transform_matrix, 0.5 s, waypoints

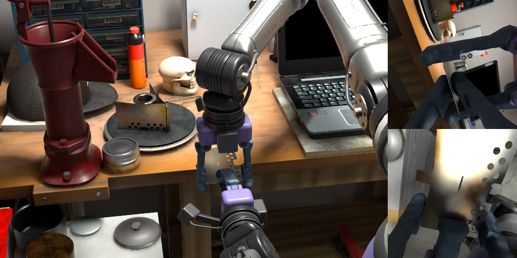R 300 -342 55, 0 0 -100, -100 0 0, 64. L 298 -335 63, 1 -100 0, 0 0 100, 0. Camera 450 561 701, -10 -86 -51, -99 13 -3
right matrix: -0.002 -1.000 0.000 0.300 -1.000 0.002 -0.002 -0.342 0.002 0.000 -1.000 0.055; gripper: 0.064
left matrix: 1.000 0.004 0.006 0.298 0.006 0.000 -1.000 -0.335 -0.004 1.000 0.000 0.063; gripper: 0.000

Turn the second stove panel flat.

right matrix: 0.004 -1.000 0.002 0.300 -1.000 -0.004 -0.004 -0.342 0.004 -0.002 -1.000 0.056; gripper: 0.085
left matrix: 1.000 -0.002 -0.001 0.298 -0.001 -0.004 -1.000 -0.335 0.002 1.000 -0.004 0.063
